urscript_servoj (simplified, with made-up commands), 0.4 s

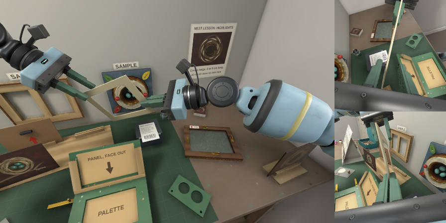R joints 112 19 -82 92 122 -27 -49, 504 151 309, 3 96 -27, 97 4 26, 1. L joints -33 105 76 101 135 -71 -68, 482 318 340, 25 -70 -67, -95 -6 -29, 34. Torso joints 436. Base. Camera 184 18 523, 79 17 -59, 21 -98 0
right: servoj([1.9554, 0.3326, -1.4359, 1.6109, 2.1237, -0.4781, -0.8590])
right: rq_move(252)
left: servoj([-0.5748, 1.8307, 1.3232, 1.7588, 2.3525, -1.2442, -1.1821])
left: rq_move(177)
set_torso([0.436])
set_base([0.000, 0.000, 0.0000])

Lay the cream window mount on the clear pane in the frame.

right: servoj([2.1587, 0.4964, -1.6300, 1.6301, 2.1990, -0.5256, -0.4047])
right: rq_move(255)
left: servoj([-0.4458, 1.7461, 1.3105, 1.7039, 2.1841, -1.5504, -1.0329])
set_base([0.000, 0.000, -0.0001])
